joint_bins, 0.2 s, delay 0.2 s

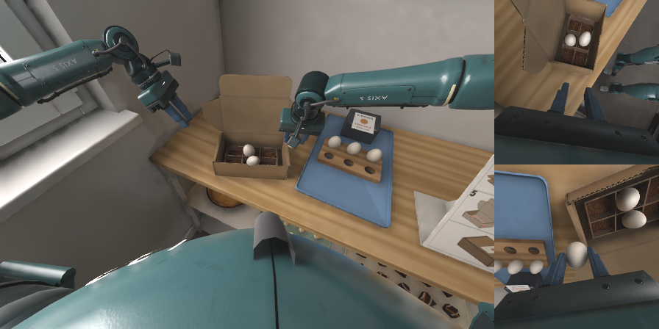R joints 102 24 -114 92 -100 65 -103, 548 -98 969, 34 -3 -94, 8 100 0, 40. L joints 88 53 -85 84 -68 78 -59, 523 231 1038, 2 -46 -89, -100 -4 0, 30. Torso joints 433. Base. Head 6 50. Camera 106 8 1356, 64 7 -77, 10 -99 0

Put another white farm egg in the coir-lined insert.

121 94 135 93 133 133 121 88 128 128 128 128 128 128 128 69 128 128 128 128 128 128
